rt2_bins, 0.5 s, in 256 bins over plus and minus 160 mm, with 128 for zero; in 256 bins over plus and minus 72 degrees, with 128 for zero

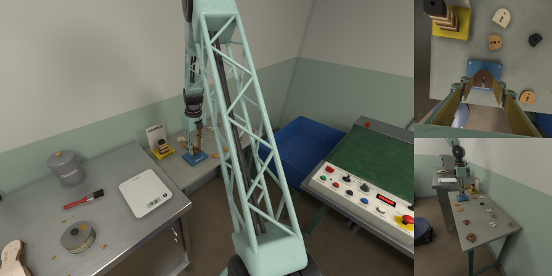R 706 -346 78, 0 1 -100, -1 -100 -1, 58. Camera 45 152 779, 59 -53 -60, -67 -74 0

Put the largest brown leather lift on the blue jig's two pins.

0 128 128 104 128 128 128 185
